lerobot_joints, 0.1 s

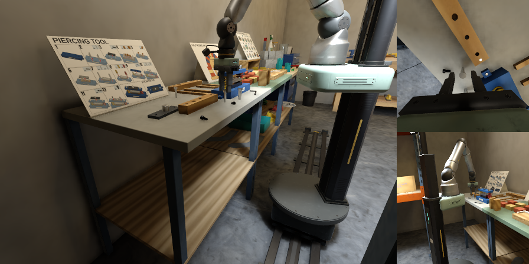R joints -21 38 5 111 -6 31 -10, 479 204 878, 0 0 -100, 64 -77 0, 39. Torso joints 565. Base. Camera 429 1035 1020, 18 -91 -38, -98 -19 -3
{"j1.pos": -20.8, "j2.pos": 38.5, "j3.pos": 5.0, "j4.pos": 110.5, "j5.pos": -5.6, "j6.pos": 31.2, "j7.pos": -10.2, "grip.pos": 35, "t1.pos": 565.3, "forward.pos": 0.0, "left.pos": 0.0, "turn_left.pos": 0.0}

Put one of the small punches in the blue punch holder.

{"j1.pos": -20.8, "j2.pos": 38.5, "j3.pos": 5.0, "j4.pos": 110.5, "j5.pos": -5.6, "j6.pos": 31.2, "j7.pos": -10.2, "grip.pos": 0, "t1.pos": 565.3, "forward.pos": 0.0, "left.pos": 0.0, "turn_left.pos": 0.0}
